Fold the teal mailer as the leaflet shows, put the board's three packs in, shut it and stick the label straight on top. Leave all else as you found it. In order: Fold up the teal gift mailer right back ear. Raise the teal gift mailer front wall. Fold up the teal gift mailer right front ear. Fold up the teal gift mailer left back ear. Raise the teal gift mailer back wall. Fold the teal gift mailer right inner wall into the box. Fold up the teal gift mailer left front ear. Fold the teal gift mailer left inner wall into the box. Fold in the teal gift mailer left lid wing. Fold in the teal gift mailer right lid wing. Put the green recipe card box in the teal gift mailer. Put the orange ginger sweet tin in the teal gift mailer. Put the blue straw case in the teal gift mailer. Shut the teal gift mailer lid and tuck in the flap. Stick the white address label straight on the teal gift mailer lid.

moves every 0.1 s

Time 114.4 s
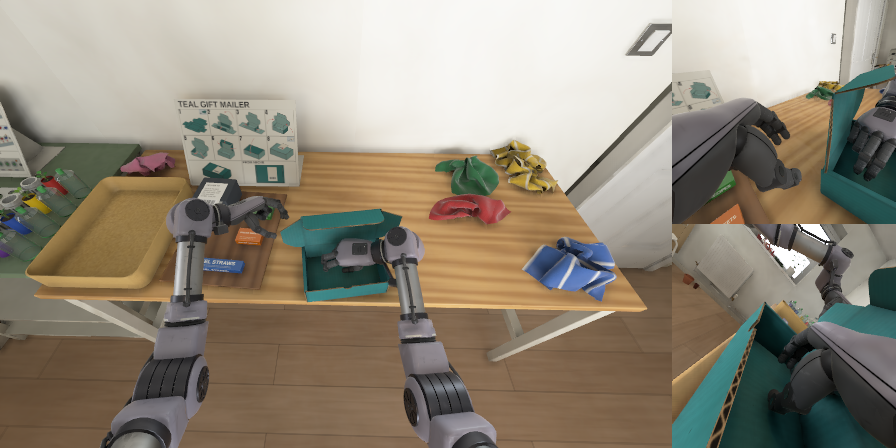C552 R494672341458589516409458497042t516520623i523576625m505577626r489540566l473537560e537637257 L455644361560580504459534416045t515484625i523423625m505423625r489460566l473462559e427632261 E500552

Rt495478499 L522498511516496501500
L523501504
Rt495479500 L516502496500499499500
Rt496479500 L508502488496500499500
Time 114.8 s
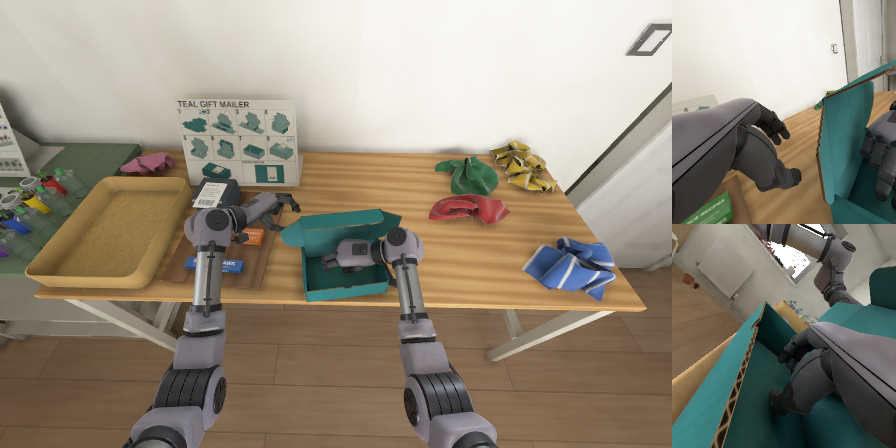C552 R494673341458589516409458497041t515520622i523576625m505577626r489540566l473537560e537637257 L462643364559579517461546420045t515484625i523423625m505423625r489460566l473462559e433636259 E500552

Rt496481500 L504504480493500499500
Rt496482500 L504505477490500499500
Rt497484501 L506507477486500498500
Rt497485501 L511507482483500498500
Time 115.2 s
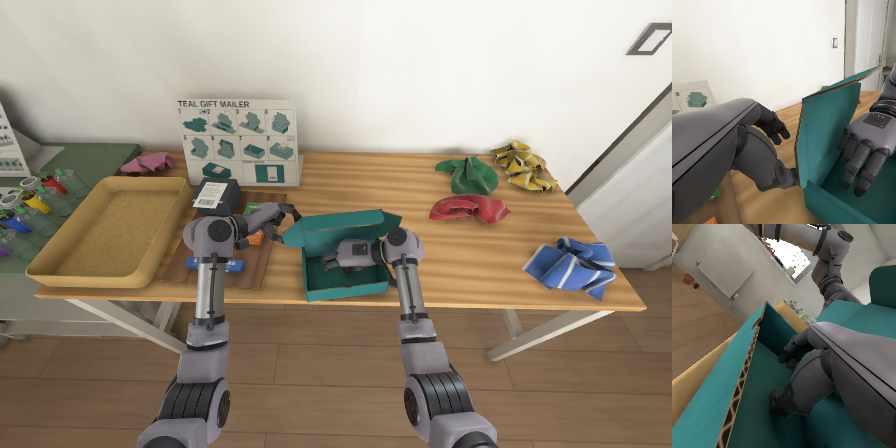C552 R494673341458589516409458497042t515520620i523576625m505577626r489540566l473537560e537637257 L465645354560580505463534414044t514482624i523423625m505423625r489460566l473462559e435640255 E500552

Rt498486501 L516508485481500498500
L519507489483501498500
L517505493488501498500t502503500
L512502496493500499500
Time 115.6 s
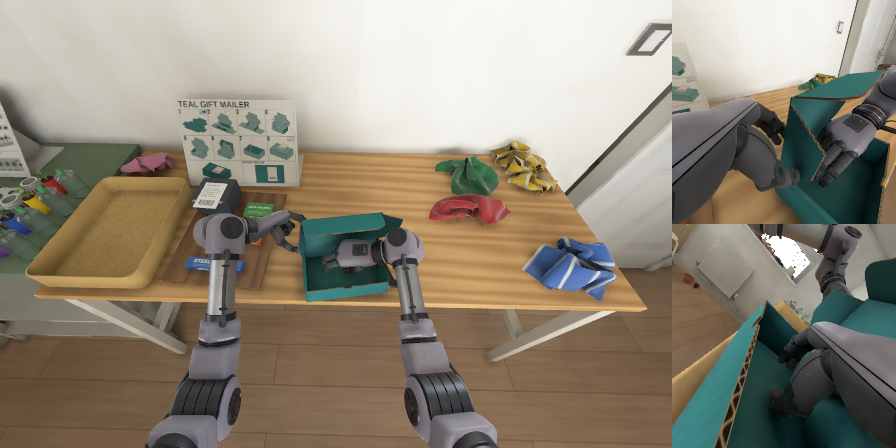C552 R494673341458589516409458497041t515521620i523576625m505577626r489540566l473537560e537637257 L471647349562577488463516408044t513482624i523423625m505423625r489460566l473462559e440638256 E500552

Rt498486502 Lt503502500
L502501499
L502501499t503501500
Rt498487502 Lt503500500
